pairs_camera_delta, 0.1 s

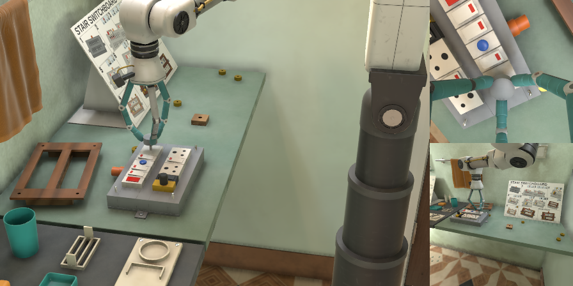R -147 -13 1442, 1 87 49, -35 -46 82, 25, tips 0 -17 197, 17 10 198, -16 10 198. Base. Camera 779, -1 -87 -49

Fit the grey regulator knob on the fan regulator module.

position x=-1 y=+8 z=+6 grip=-1 thumb thumb_x=+0 thumb_y=+25 thumb_z=-9 index index_x=-37 index_y=-22 index_z=-19 middle middle_x=+37 middle_y=-21 middle_z=-19 | base forward=+0 left=+0 turn_left=+0.0
